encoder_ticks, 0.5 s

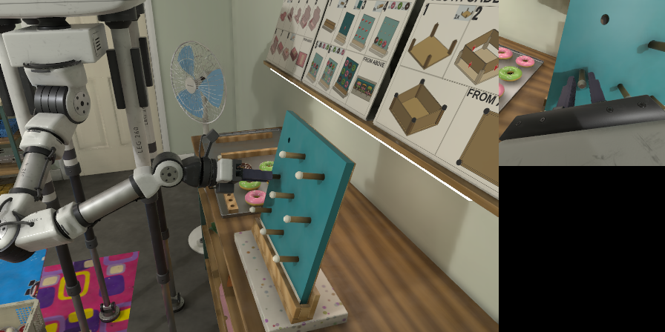R joints 22 54 -88 127 -126 35 -28, 489 480 1026, -7 97 -22, 81 19 56, 24. Torso joints 688. Base. Camera 1241 321 1430, -89 15 -44, 17 98 -2
2302,2666,1043,3493,612,2444,1730,24,688,0,0,2048

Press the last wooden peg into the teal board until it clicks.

2349,2733,1016,3613,644,2545,1739,24,688,0,0,2048
